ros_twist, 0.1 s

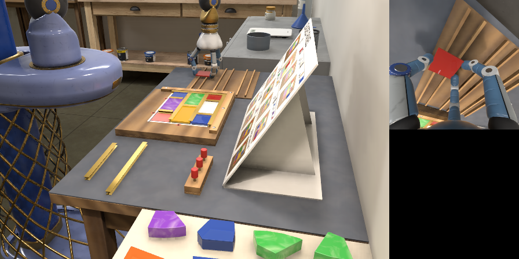R 445 342 17, 0 -1 -100, 100 2 0, 49, tips 0 -52 147, 20 13 147, -18 12 147. Base. Camera 739 -929 435, -24 86 -45, 97 26 -2

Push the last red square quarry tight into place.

twist: {linear: {x: -0.003, y: -0.008, z: 0.092}, angular: {x: 0.00, y: 0.00, z: 0.00}}
gripper: {position: 0.034}
thumb: {thumb_x: 0.000, thumb_y: 0.000, thumb_z: 0.000}
index: {index_x: 0.000, index_y: 0.000, index_z: 0.000}
middle: {middle_x: 0.000, middle_y: 0.000, middle_z: 0.000}
cmd_vel: {linear: {x: 0.000, y: 0.000}, angular: {z: 0.00}}
